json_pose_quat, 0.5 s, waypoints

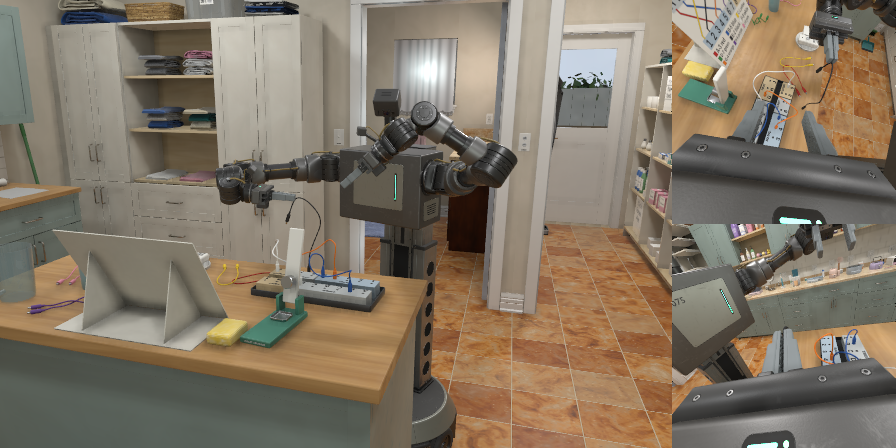R 496 -103 275, -49 87 -9, 87 49 0, 3. L 519 139 355, 28 -69 -67, -93 -38 0, 54. Base. Camera 1796 1044 631, -78 -58 -25, -60 80 0
{"right": {"position": [0.496, -0.103, 0.275], "rotation": [0.583, -0.372, -0.637, -0.340], "gripper": 0.003}, "left": {"position": [0.519, 0.139, 0.355], "rotation": [0.227, 0.760, -0.509, 0.336], "gripper": 0.054}, "base": [0.000, 0.000, 0.000]}

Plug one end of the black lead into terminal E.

{"right": {"position": [0.509, -0.076, 0.469], "rotation": [0.581, -0.396, -0.605, -0.373]}}
